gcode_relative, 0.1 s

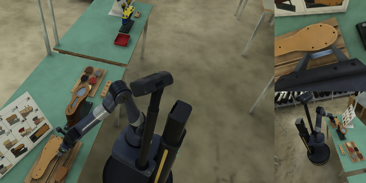R 386 353 43, 46 11 -88, 25 -97 1, 76. Base. Camera -262 831 1318, 28 -64 -72, -88 -48 8

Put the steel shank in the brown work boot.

G91 G1 X0.2 Y-0.3 Z-2.2
